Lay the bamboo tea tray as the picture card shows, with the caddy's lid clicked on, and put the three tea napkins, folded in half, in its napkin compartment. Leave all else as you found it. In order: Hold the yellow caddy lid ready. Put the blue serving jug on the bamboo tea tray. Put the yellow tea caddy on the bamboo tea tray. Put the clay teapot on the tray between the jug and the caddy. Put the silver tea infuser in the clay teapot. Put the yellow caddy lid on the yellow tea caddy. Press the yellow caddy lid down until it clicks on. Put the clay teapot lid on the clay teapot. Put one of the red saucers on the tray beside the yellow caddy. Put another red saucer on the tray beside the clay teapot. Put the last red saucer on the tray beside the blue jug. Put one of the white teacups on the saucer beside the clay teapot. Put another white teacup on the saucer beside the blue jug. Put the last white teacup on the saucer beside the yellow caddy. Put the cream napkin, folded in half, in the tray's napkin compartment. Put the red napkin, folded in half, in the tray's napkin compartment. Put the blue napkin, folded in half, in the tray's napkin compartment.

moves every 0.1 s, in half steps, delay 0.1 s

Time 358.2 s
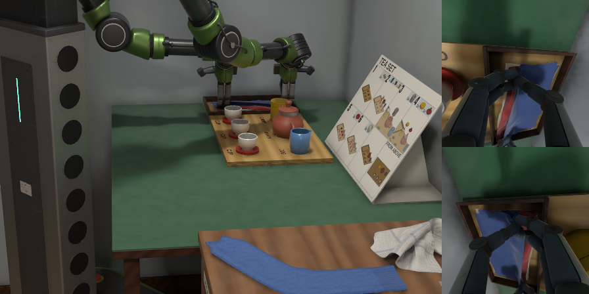C522 R557686820497597523513523404000t500498641i512508646m488503644e501617731 L506685813497598521486479597000t500505642i512494645m488493645e426620771

R499494491476500496500t500485504i500508500m500513502 L497498492479500497500t500511503i500490501m500491501
R498496489475500495500t500487504i500506501m500509503 L498498489476500496500i500491502m500492502
R498496489475500495500t500490501i500508500m500508501 L500498488476500496500t500511503i500490502m500491502
R498496489476500496500t500495500i500505500 L500496488476500496500t500506501i500494501
R500496488477500498500t500497500i500504500m500504500 L500496488479502497500t500504500m500496500
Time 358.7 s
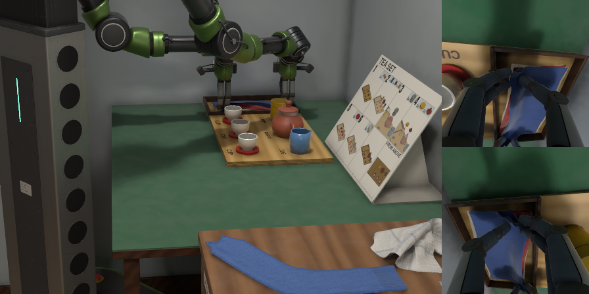C522 R557685818499600508514508401015t500483646i512515646m488515647e502615734 L506686811499600508486492599014t500516645i512485647m488485647e425621773

R501496487477500498500 L501496487479502497500t500502500
R500496486476500496500 L500498486479500497500
R499498484476500496500 L500498486478500495500
R500496486479500497500 L499498484479500497500
R500496486483500496500t500499500i500502500m500502500 L499496487482500498500t500502500i500498500m500498500
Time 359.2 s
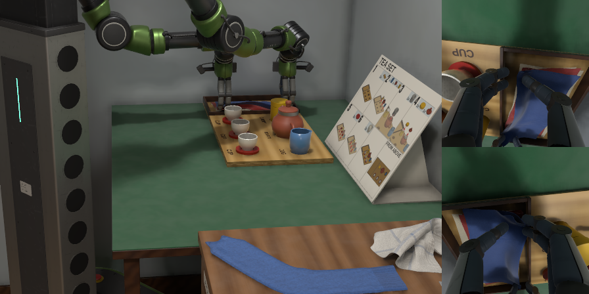C522 R558685816501600492514492401021t500480646i512519646m488518647e503612739 L507685808501600493486507599022t500520645i512481647m488481647e424621775

R498492489 L498494489
R498486494497500499500t500496500i500504500m500504500 L500488496497500499500t500504500i500496500m500496500
R497476499507500500500 L497478499507500500500
R497468502514500503500t500496500i500503500m500503500 L497470502516500502500t500503500i500497500m500497500
R497468502516500502500t500498500m500502500 L497468502517500501500
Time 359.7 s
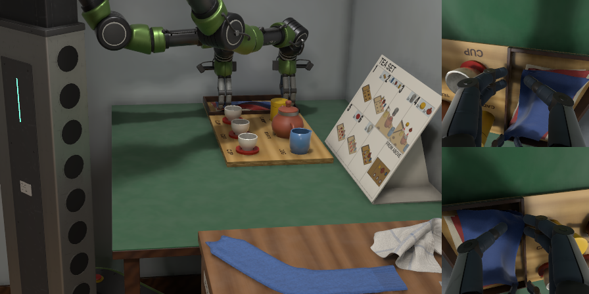C522 R558684814502599486514486402028t500477646i512522646m488522647e503611740 L507684807502599486487514598029t500524646i512478647m488478647e424621776

R497474502516500502500 L497474502516500502500
R497482502 L498484501
hold
L498496501
hold
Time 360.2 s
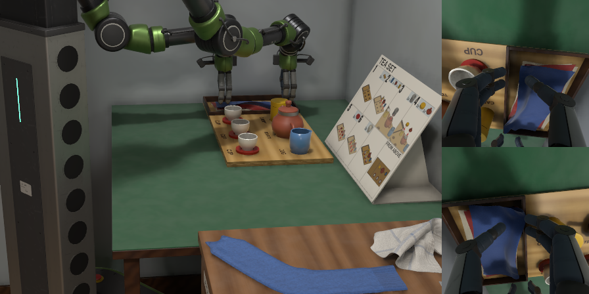C522 R558679815501600495514495401031t500475646i512524646m488524647e502614736 L507680807501600495486505599032t500525646i512476647m488476647e424621774

hold
R497498502t500499500i500501500m500502500 L497498507502500499500
R494498506499500498500t500496500i500504500m500504500 L496498517503500498500i500499500m500499500
R493498514496500498500t500496500i500504500m500504500 L496500531505500497500
R492500522495500496500i500504500m500503500 L497500543507500496500t500501500
R490502525492500495500t500496500i500505500m500505500 L497502547507500496500
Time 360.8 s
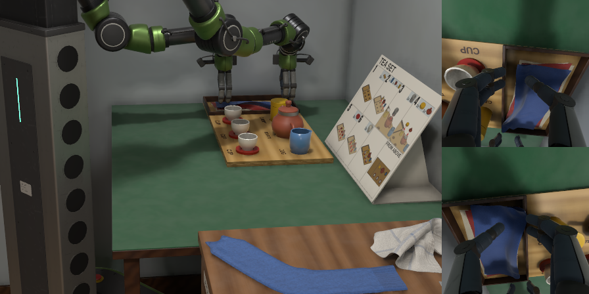C522 R558679815501600495514495401037t500472646i512527647m488527647e502614737 L507679809501600497486504599033t500525646i512476647m488476647e424621775

R490502528494500494500t500496500m500504500 L498502549508500495500
R490502525495500496500t500495500i500505500m500505500 L497502543509500496500
R491504523495500496500 L497504535509500496500
R493504519t500496500i500504500m500504500 L496506524511500498500
R494506516t500496500i500504500m500504500 L498506516511500498500
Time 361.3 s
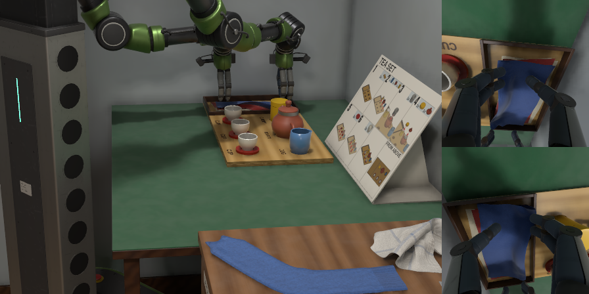C522 R556680821504599490514490401049t500466646i512533647m488532647e502610742 L507680818504600502486499599034t500526646i512475647m488475647e423621777

R493508512 L499510506510500501500
R495510510t500497500i500503500m500503500 L501516497510500501500
R495516508 L501520490510500501500
R496522505 L500524486510500501500
R497524502 L499524487
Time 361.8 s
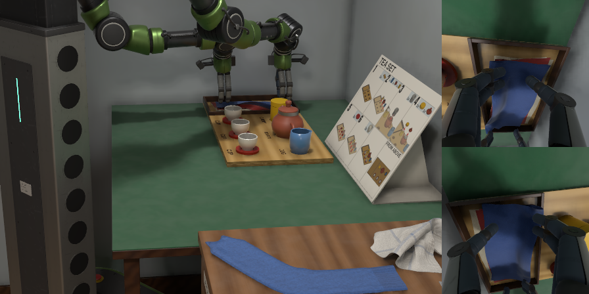C522 R556682823504599489513489402058t500462646i512537646m488537647e503607745 L507683820504600509486492599034t500526646i512475647m488475647e423621776

R497522502 L498524489506500501500
R498518501 L499520491
R498516501 L500516493
R497514499 L498514494502500499500
R497510499 L500510496
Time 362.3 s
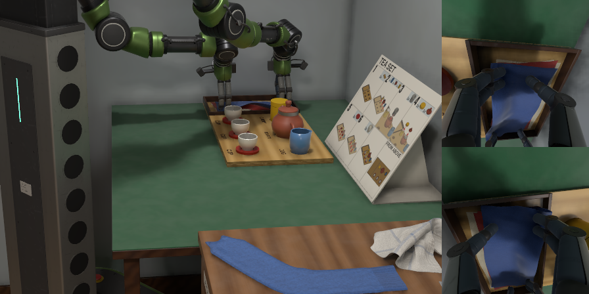C522 R556687824505599489513489402058t500462646i512537646m488537647e504605747 L507688818503599512486488598034t500526646i512476647m488475647e424621775

R497506499 L498508497
hold
R497502499 L497504499
R497500502t500499500 Li500498500
R495500503
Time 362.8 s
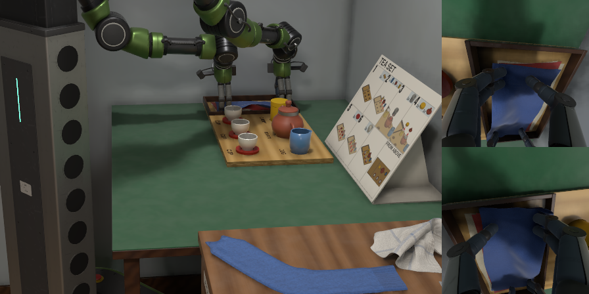C522 R556689824505599490513489401058t500462646i512537646m488537647e505604748 L507689818504599513487488598033t500526646i512477646m488475647e424621775

R494500506 Li500497501
R493500507 Li500496501
R493500507t500498500
R493500507 Li500496502
R494500509 Li500496502
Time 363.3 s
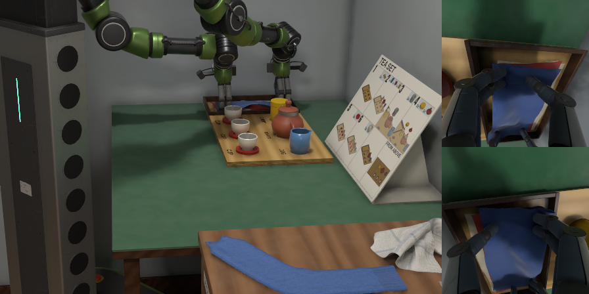C522 R555689826504599490513489401058t500462645i512537646m488537647e505603749 L507689818504599513486488598033t500526646i512477646m488476647e425621775

R492500510t500497500
R492498510 Li500495502
R491500508 L497502499
R493500507
R493500507t500498501
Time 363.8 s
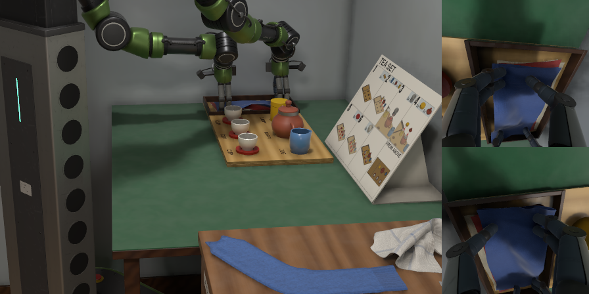C522 R554689828504599490513489401059t500461645i512537646m488537647e506601751 L507689818504599513487488598033t500526646i512476646m488476647e425621775

R493498507 Li500495502
R493498507
Li500494502
Rt500497500
hold
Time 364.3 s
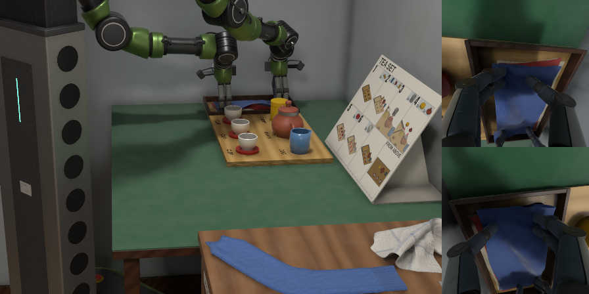C522 R554689829505599490513489401058t500461646i512537646m488537647e506598753 L507689818504599513487488598033t500526646i512476647m488476647e425621775

hold
R498498497503500501500
R498494494507500500500 Li500493501
R500490488514500503500
R502486484519500504500
R504484483522500505500t500501500
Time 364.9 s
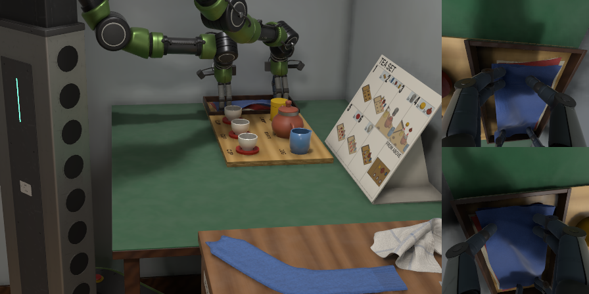C522 R554688829504600493513492401061t500459646i512537646m488537647e505602750 L507689818504599513487488598034t500526646i512475646m488476647e424621775

R504486483520500506500t500502500
R503490486515500505500
R501496490512500504500
R503500493t500501500 Li500494502
R500506493507500503500
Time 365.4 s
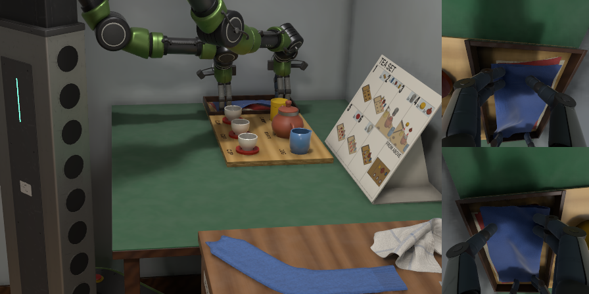C522 R554686827501600506514505401059t500460646i512537646m488537647e503610742 L507689818504599513487488598034t500526646i512475646m488476647e424621775

R501508494
R500512496
R501512497501500502500
R499508498 Li500495502
R499504498
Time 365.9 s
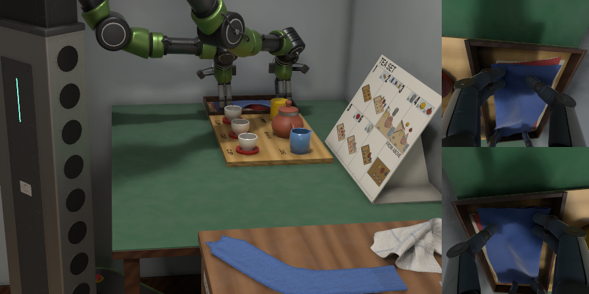C522 R555688826499600508513508401059t500461646i512537646m488537647e503610741 L507689818504599513487488598034t500526646i512475647m488476647e424621775

hold
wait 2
L497500499i500494501m500499500
Ri500501500 L497496499t500501500i500493501m500498500
R497494499 L497490499
R497488499 L497480499t500502500i500492501m500498500
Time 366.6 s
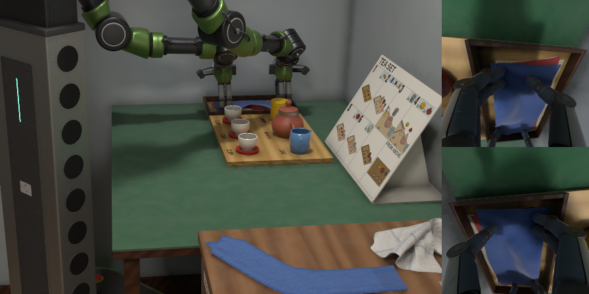C522 R555689826499600508513508401059t500461646i512537646m488537647e504610741 L507689818504599513487488598036t500527646i512473647m488474647e424621775

R497482499 L496472498
R499476498 L496464498t500503500i500499500m500497500
R499470498 L494458499i500503499
R496466498 L493454500498500501500t500504500i500501499m500496500
R494456499 L487452499497500502500i500501499
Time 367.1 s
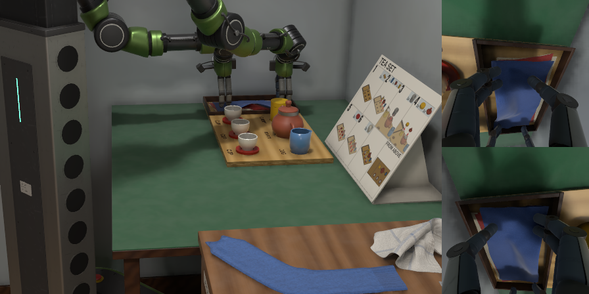C522 R555686826499600508513509401059t500461646i512538646m488537647e503611740 L507683817504599513486488598043t500530646i512469647m488471647e423621774

R491450497 L483448499495500503500t500504500i500498500m500496500
R488438496497500499500 L479444497495500503500t500504500i500497500m500496500
R482428495 L475440497493500504500i500496500
R480420494494500499500 L472438497493500504500t500504500i500495500m500496500
R478422492 L469440496491498504500m500496500
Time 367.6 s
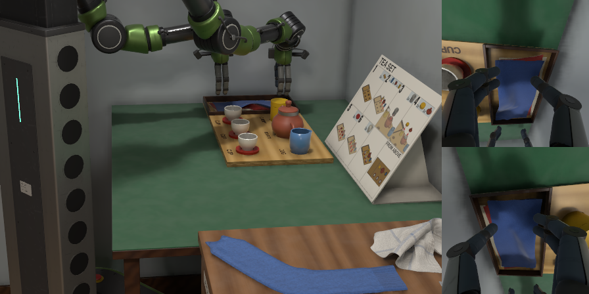C522 R554674825499600508513508401059t500461646i512538646m488537647e501613738 L504672817502600510487491599052t500535646i512466647m488466647e421622774

R481434493496500500500 L473450496t500504500i500497500m500496500
R487450494 L480462499495500503500i500498500
L487478499497500502500
hold
R496494498
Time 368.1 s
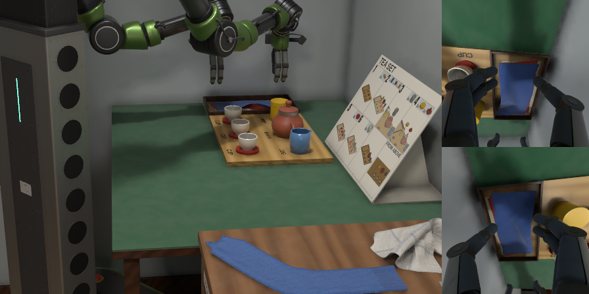C522 R551664824499600506513506401059t500461646i512538646m488537647e499615737 L500664817500600505486495599060t500539646i512463647m488462647e419623775

hold
hold
R497498499
B498501500
B490503500
R497498499499500498500 B480506500
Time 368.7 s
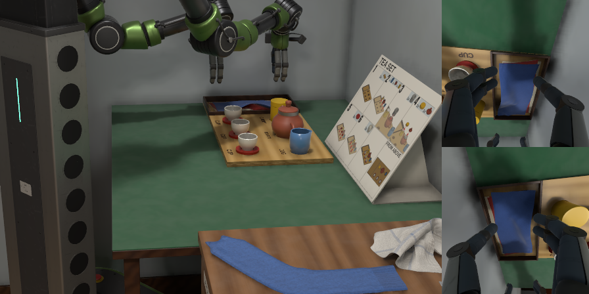C522 R551664824499600505513506401059t500461646i512538646m488537647e498615737 L500664817500600505486495599060t500539646i512462647m488462647e419623775

B469510500
B459513500
B450516500
L494496499 B443518501
B438520501
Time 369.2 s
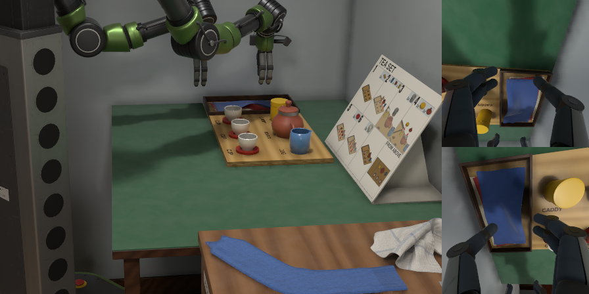C522 R536664815499600505513505401059t500461646i512538646m488537647e483615727 L484664807500600505486495599060t500539646i512462647m488462647e404623765

B434521500
B433521500
B434521500
B436521500
B439520500
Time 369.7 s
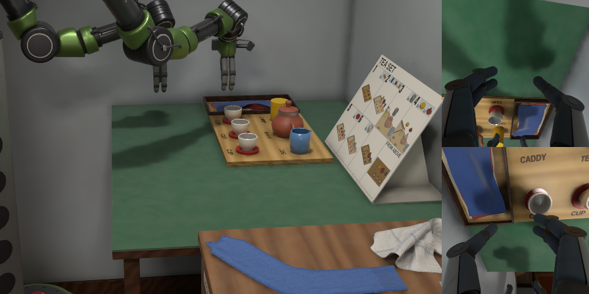C522 R506663796499600505514505401059t500461646i512538646m488537647e454615709 L454664788500600505486495599060t500539646i512462647m488462647e374623746

B445517500
B453515500
B462512500
B472509501
B482506501
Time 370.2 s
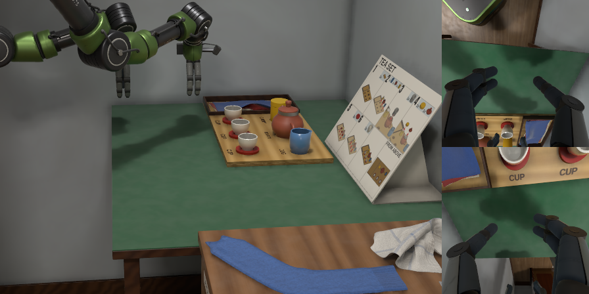C522 R481663781500600505514505401059t500461646i512538646m488537647e430615694 L430663773500600505486495599060t500539646i512462647m488462647e351623731

hold
hold
hold
hold
hold
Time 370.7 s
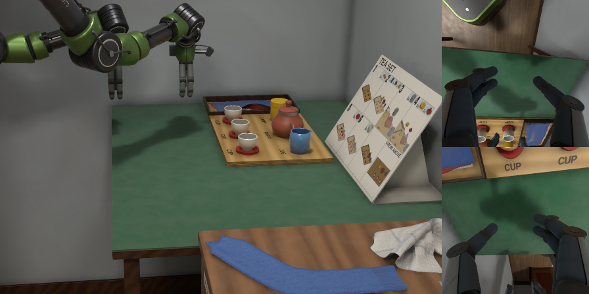C522 R478664779499600505514505401059t500461646i512538646m488537647e426615692 L427664771500600505486495599060t500539646i512462647m488462647e347623729

hold
hold
hold
hold
hold
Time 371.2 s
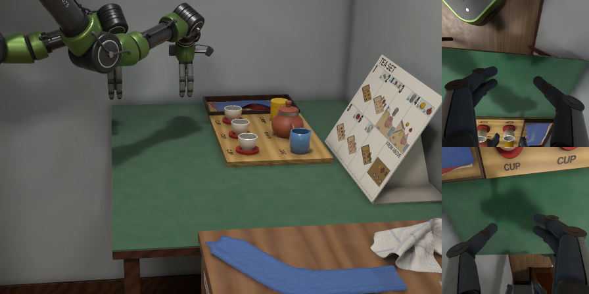C522 R478664778499600505514505401059t500461646i512538646m488537647e426615691 L426664771500600505486495599060t500539646i512462647m488462647e346623729

hold
L496498498
hold
hold
hold
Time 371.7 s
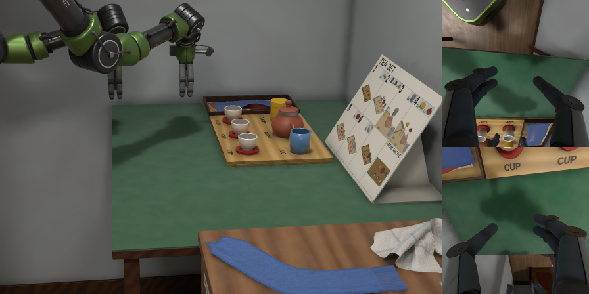C522 R478664779499600505514505401059t500461646i512538646m488537647e426615691 L426664771500600505486495599060t500539646i512462647m488462647e346623729

hold
hold
hold
hold
hold
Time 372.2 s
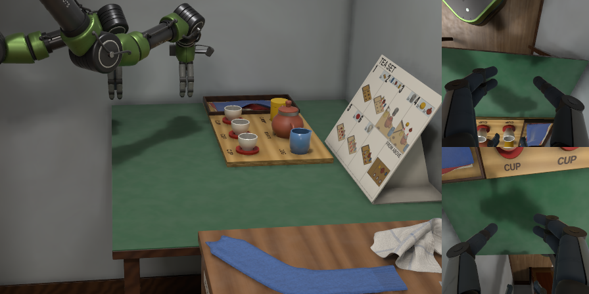C522 R478664779499600505514505401059t500461646i512538646m488537647e426615691 L426664771500600505486495599060t500539646i512462647m488462647e346623729

hold
hold
hold
hold
hold
